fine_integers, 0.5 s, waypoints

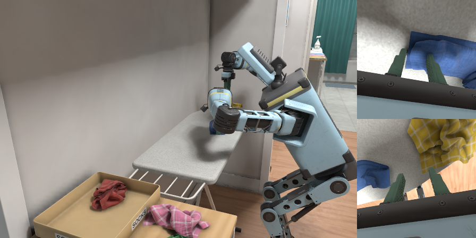R 451 -246 1031, -1 0 -100, -16 -99 0, 49. L 430 138 900, 3 -12 -99, 21 -97 12, 40. Base. Camera 168 1583 1466, 30 -90 -33, -95 -32 -1
45089,-24630,103120,-31295,2453,161,4857,42959,13832,89968,30013,3157,270,4045,0,0,0

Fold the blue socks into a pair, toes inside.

45069,-24608,103113,-31296,2453,161,4857,42956,13756,89237,30013,3152,275,4045,2,2,0
